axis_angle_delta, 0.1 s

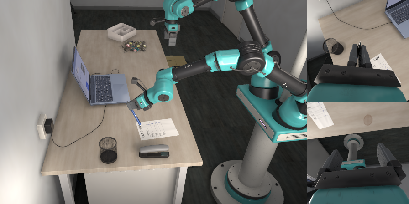R 639 -235 398, 0 0 -100, 0 -100 0, 94. L 894 124 225, 72 -34 -61, -55 -82 -19, 9. Camera 1002 1141 965, -17 -80 -57, -98 17 4

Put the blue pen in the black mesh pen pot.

right position: 0.0 0.0 0.0
left position: 4.2 3.2 0.1; rotation: -0.57 -0.48 0.66 9.8; gripper: 0.7
